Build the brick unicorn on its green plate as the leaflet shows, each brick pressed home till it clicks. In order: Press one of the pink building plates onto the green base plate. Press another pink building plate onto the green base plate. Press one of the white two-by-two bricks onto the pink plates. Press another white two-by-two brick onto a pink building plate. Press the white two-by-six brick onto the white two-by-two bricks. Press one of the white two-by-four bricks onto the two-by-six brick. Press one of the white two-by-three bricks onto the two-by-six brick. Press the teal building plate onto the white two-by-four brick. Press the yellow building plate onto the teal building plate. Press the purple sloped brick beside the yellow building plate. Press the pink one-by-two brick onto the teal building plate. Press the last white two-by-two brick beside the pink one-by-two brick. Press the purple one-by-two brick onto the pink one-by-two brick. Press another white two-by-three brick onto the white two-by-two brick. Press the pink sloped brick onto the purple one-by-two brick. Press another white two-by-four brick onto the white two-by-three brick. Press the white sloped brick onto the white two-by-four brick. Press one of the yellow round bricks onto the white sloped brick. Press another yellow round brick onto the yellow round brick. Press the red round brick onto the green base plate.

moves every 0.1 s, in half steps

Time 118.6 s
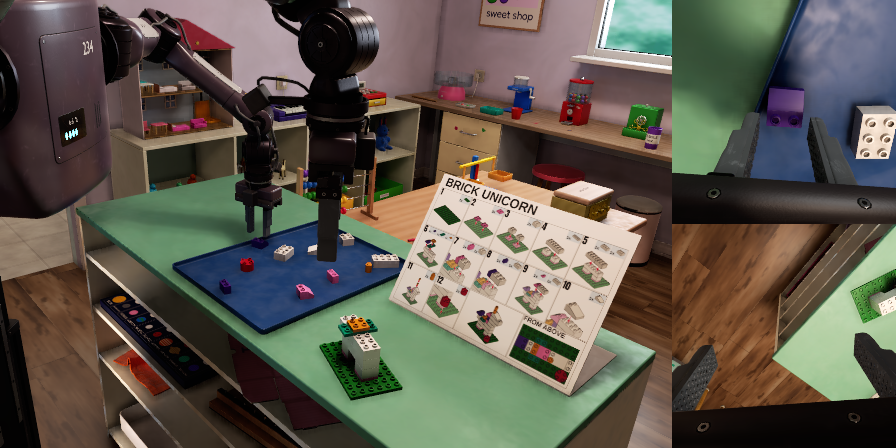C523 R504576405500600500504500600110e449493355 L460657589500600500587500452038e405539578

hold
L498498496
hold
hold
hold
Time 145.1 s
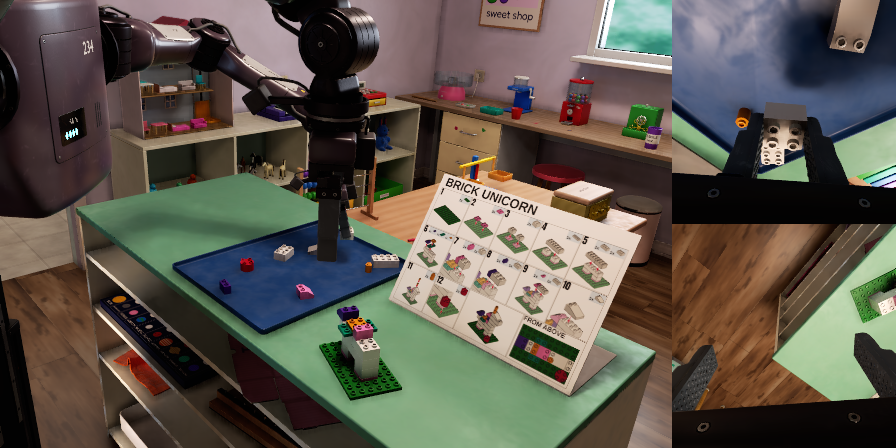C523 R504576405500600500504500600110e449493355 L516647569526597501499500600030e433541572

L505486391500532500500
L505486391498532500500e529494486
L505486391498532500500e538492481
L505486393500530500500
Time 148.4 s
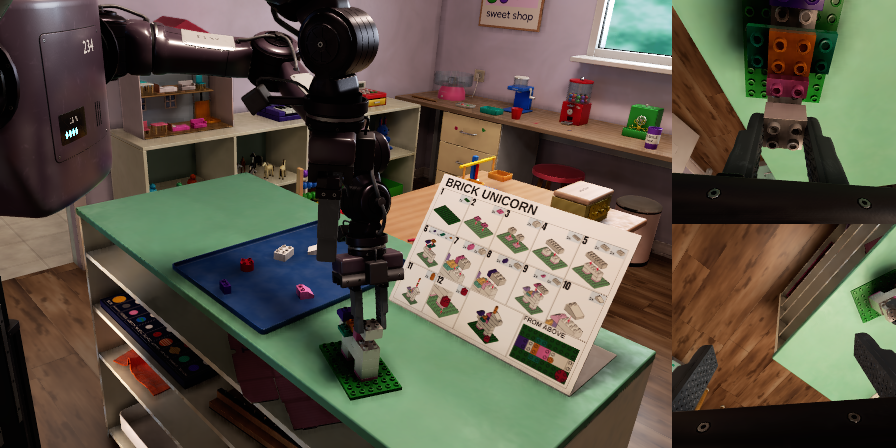C523 R504576404500600500504500600110e449493355 L524643459509596475594500535030e474542529

L496522502
L497518504
L497510504e505498489
L497504504e507500489
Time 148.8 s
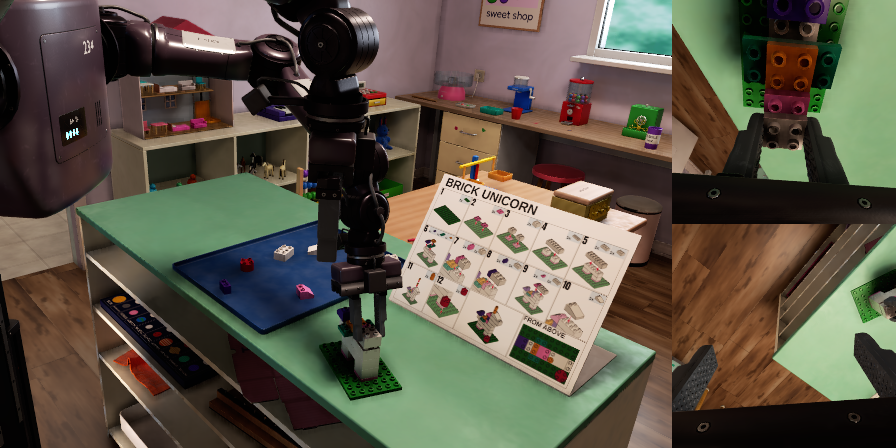C523 R504576404500600500504500600110e449493355 L523646460509596475593500535030e474544528

hold
hold
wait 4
L496506499
L496512499
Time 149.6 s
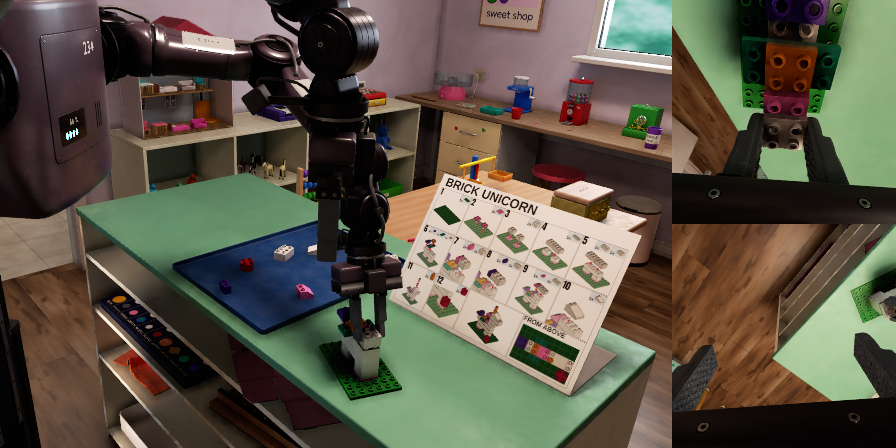C523 R504576404500600500504500600110e449493355 L523647460509597476594500535030e474544528

L496518500
L496522500
L496522500
L496520500
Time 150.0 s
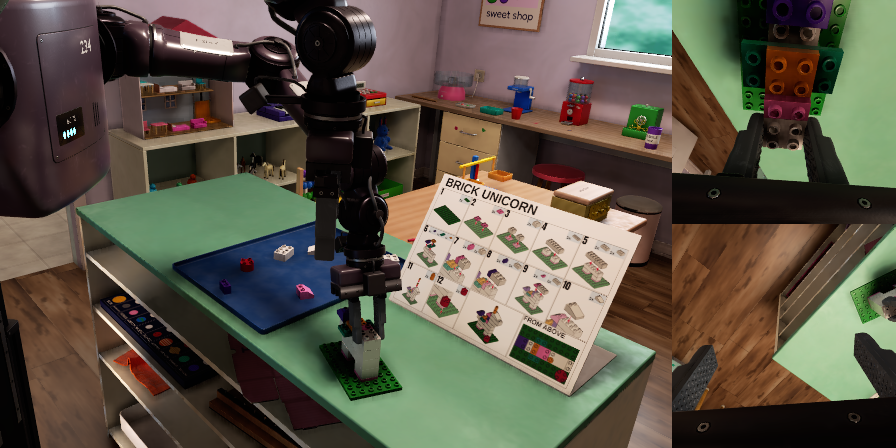C523 R503576405500600500504500600110e449493355 L523648460510596475594500535030e474545527

L496512500
L496504500
L496502500
hold
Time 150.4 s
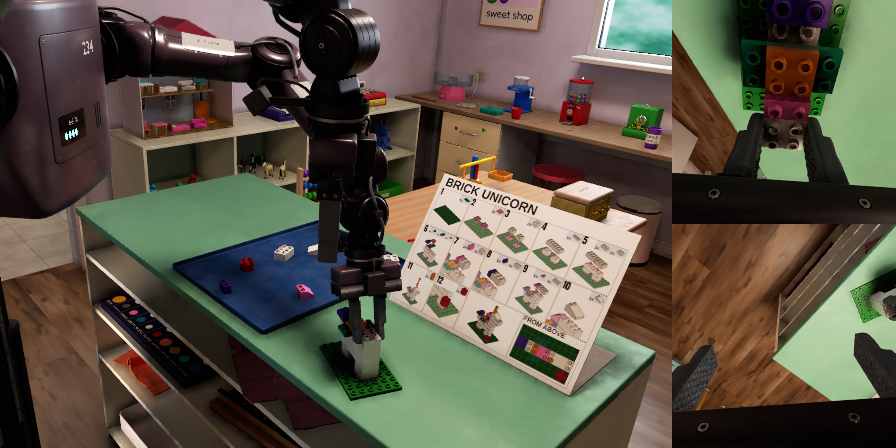C523 R504576404500600500504500600110e449493355 L523648460510596475594500535030e474545528

hold
L496502500500500500514
hold
hold
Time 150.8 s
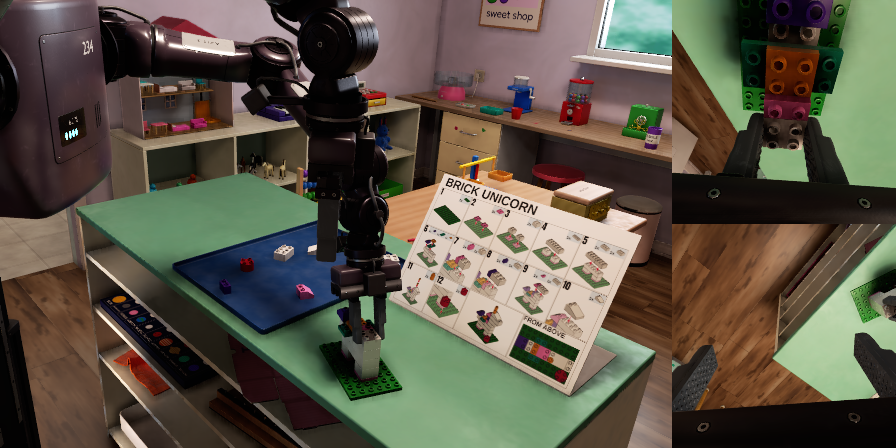C523 R504576404500600500504500600110e449493355 L523648460510596475594500535030e474545528

hold
hold
hold
L495484505500502500500
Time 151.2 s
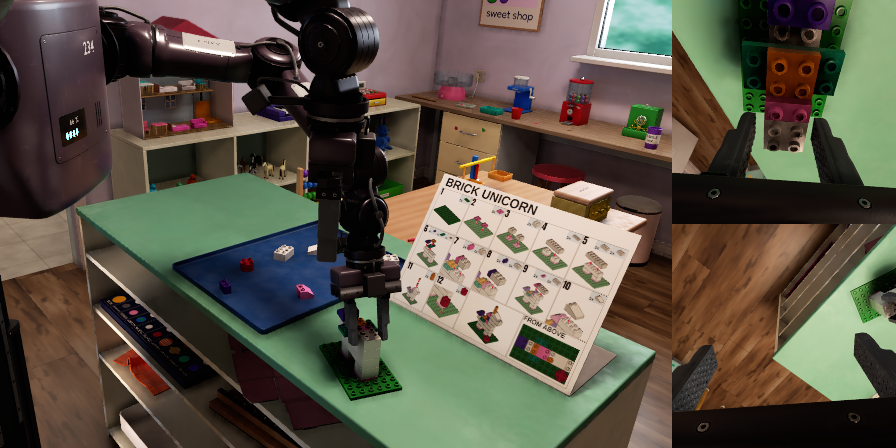C523 R504576404500600500504500600110e449493355 L523648460509597476594500535044e474545528

L491460511502506500500
L477452529502514500500
L452462550504524501500
L432480567506534503500e478468551
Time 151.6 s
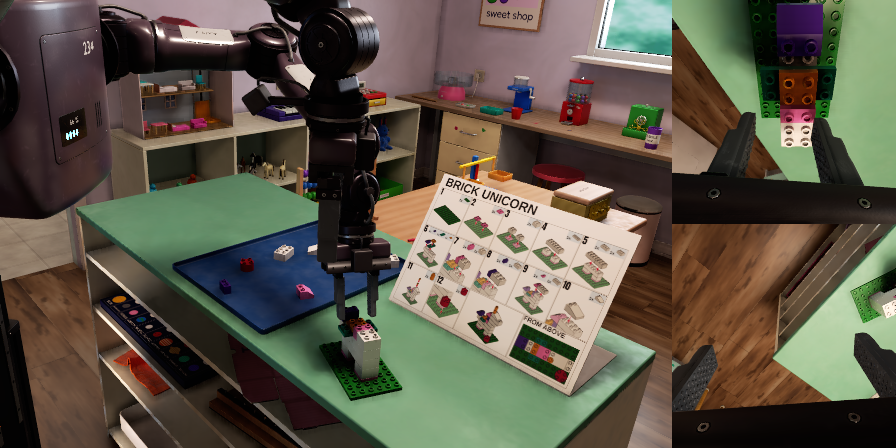C523 R504576404500600500504500600110e449493355 L516639468505597477598500522044e471539535

L424494572506536501500e472472554
L422506572506536501500
L422512572508536501500
L426512570508536499500
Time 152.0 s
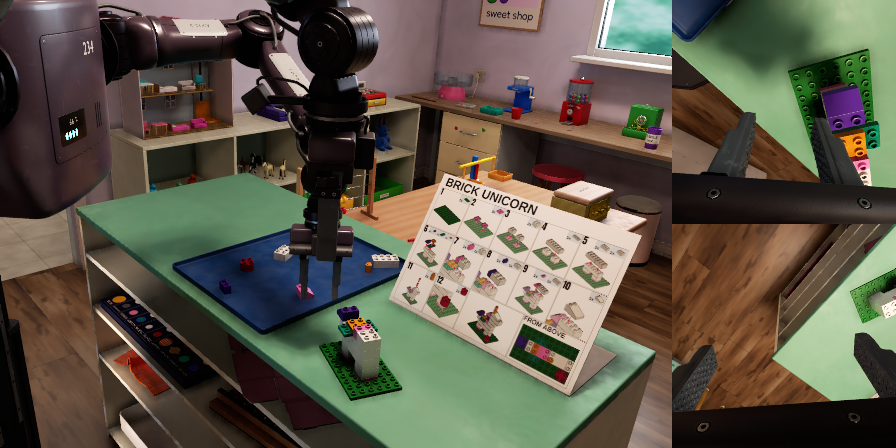C523 R504576405500600500504500600110e449493355 L499641484499598482600500494044e464535548

L424514570508536499500
L424516570506536499500
L424516568506536499500e454510548
Re507502505 L422516568508536499500e444524551
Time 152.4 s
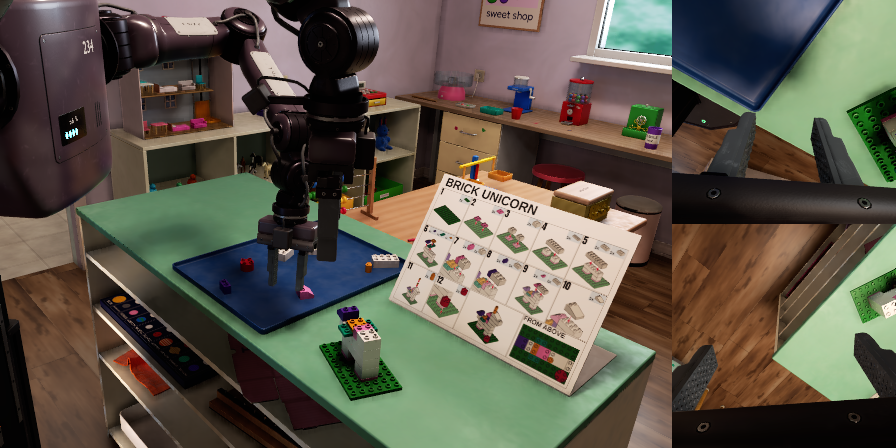C523 R504576405500600500504500600110e449493355 L485644497496599486595499470044e454535559

L424516570508536499500e438524550
L424516570506536497500e431520545
L428516569505536495500e427514541
L426518568505536495500e420514538
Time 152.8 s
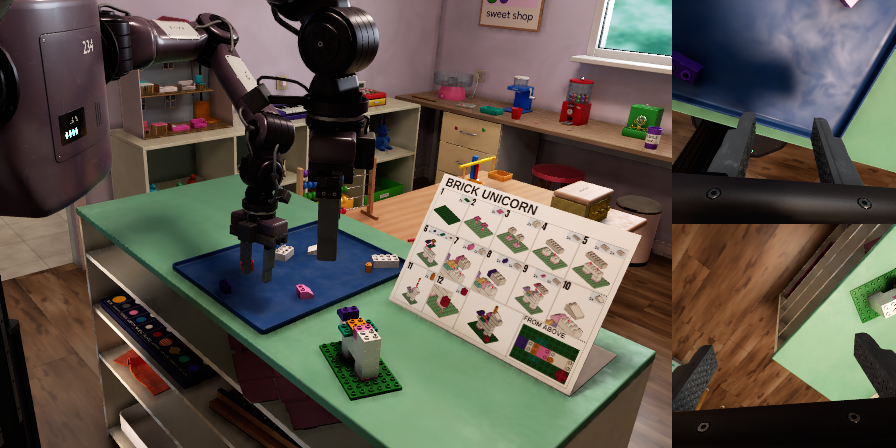C523 R504576405500600500504500600110e449493355 L467648514496600493582499443044e437539570

L426520568506536497500e418510534
L430522565505536495500e419504526
L439526558505536495500e424504520
L451528544505536495500
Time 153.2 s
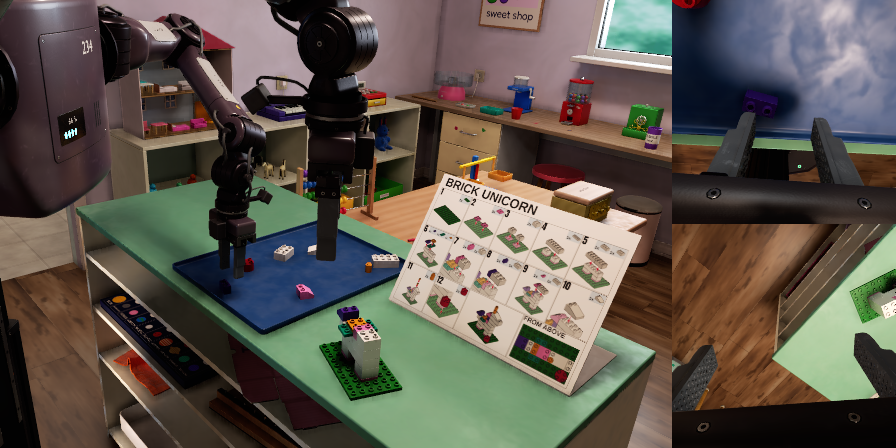C523 R504576405500600500504500600110e449493355 L452654528498600498564500423044e418541577

L467528528505536495500
L484520514503528496500
L495508505502514498500
hold
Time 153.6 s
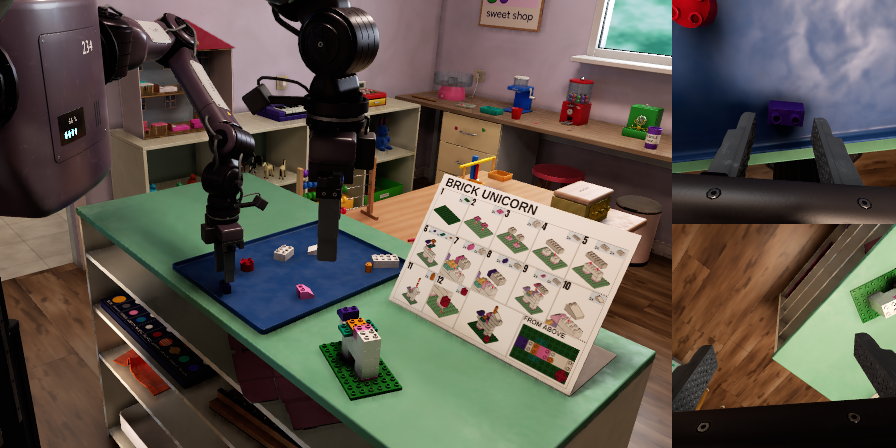C523 R504576405500600500504500600110e449493355 L449658531500600500550500413044e414541578

hold
hold
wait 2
L498498496
hold
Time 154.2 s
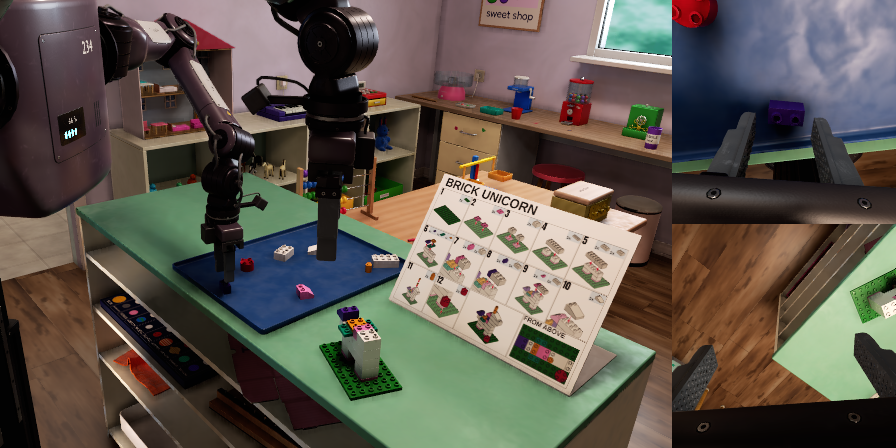C523 R504576405500600500504500600110e449493355 L449658531500600500550500413044e414541578

hold
hold
L498514498
L498530498
